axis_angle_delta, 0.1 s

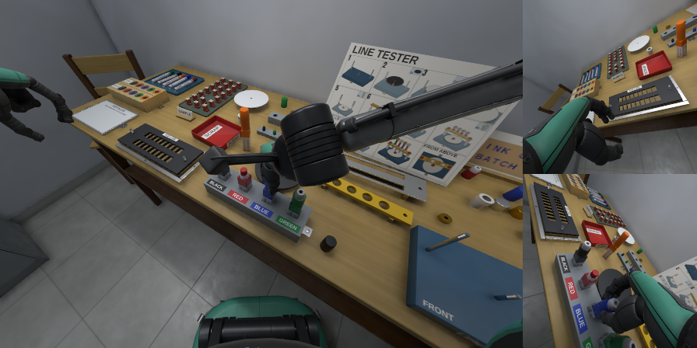R 393 -30 114, -2 1 -100, 99 10 -2, 19, tips 15 29 124, 24 62 125, 6 65 125, -10 43 56, -22 42 51. L 485 425 206, 0 0 -100, -98 19 0, 47, tips 15 -16 124, 24 -77 125, 7 -78 126, -10 -40 66, -21 -39 60. Base. Camera 167 -2 427, 63 -2 -78, -3 -100 1

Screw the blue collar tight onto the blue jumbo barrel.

right position: 0.2 0.0 0.0; rotation: -0.03 0.00 -1.00 27.6; gripper: 0.4; thumb: 0.1 1.3 -0.3; index: -0.1 -0.6 -0.2; middle: 0.0 -0.7 -0.2; ring: 0.0 0.0 0.0; little: 0.0 0.0 0.0
left position: 0.0 0.0 0.0; gripper: 4.7; thumb: 0.0 -0.1 -0.1; index: 0.0 0.0 0.0; middle: 0.0 0.0 0.0; ring: 0.0 0.0 0.0; little: 0.0 0.0 0.0
base: 0.0 0.0 0.0
